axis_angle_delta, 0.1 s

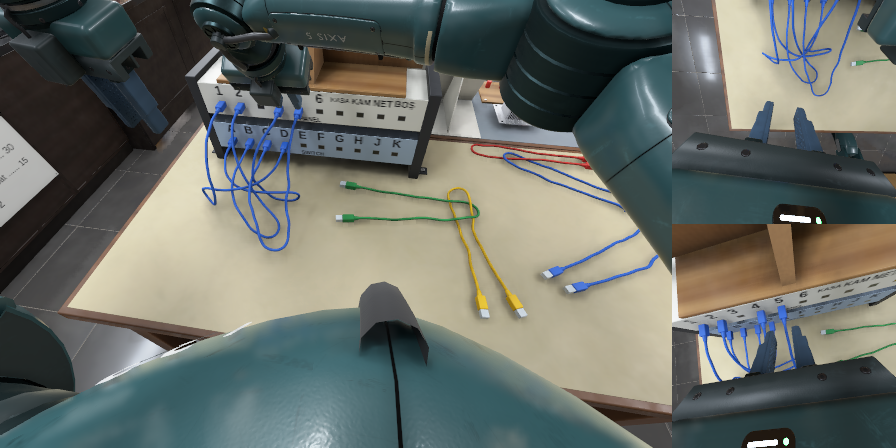R 553 157 206, 60 -2 -80, -2 -100 1, 23. L 388 291 263, 17 -3 -98, -19 -98 0, 30. Base. Head 8 52. Camera 104 11 463, 61 9 -79, 14 -99 0

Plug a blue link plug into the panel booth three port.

right position: 0.0 0.0 0.0
base: 0.0 -0.1 -0.1
